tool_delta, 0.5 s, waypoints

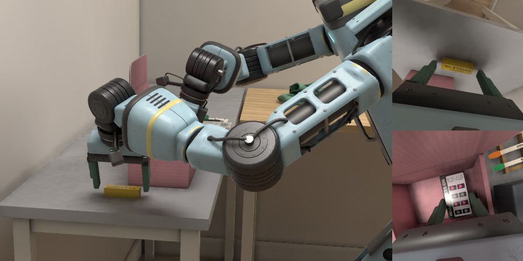R -45 414 1525, -34 94 4, 12 0 99, 54. L -147 440 1306, 4 93 38, -99 -1 11, 95. Base. Camera 1250, 1 24 97, 100 -2 0

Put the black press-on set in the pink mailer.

R488500530500500500496 L501500512500500500500 B500500500
